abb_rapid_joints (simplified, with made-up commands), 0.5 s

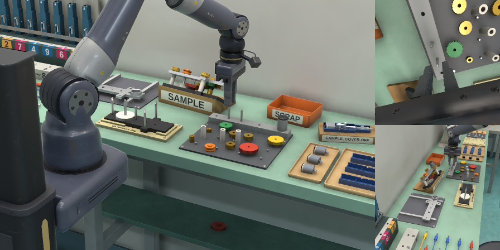R joints 27 45 75 0 61 64, 517 -229 78, -1 0 -100, -100 0 1, 20. Torso joints 561. Base. Camera -1055 -851 782, 82 39 -42, 44 -90 1
MoveAbsJ [26.5,44.6,75.1,-0.5,60.5,63.8], v10, fine, tool0;
g_MoveTo 20.4;
Set_torso [561.3];
Set_base [0.0,0.0,0.0];

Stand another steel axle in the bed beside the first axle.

MoveAbsJ [26.5,46.3,75.6,-0.5,58.2,63.9], v20, fine, tool0;
Set_base [0.1,0.0,0.0];
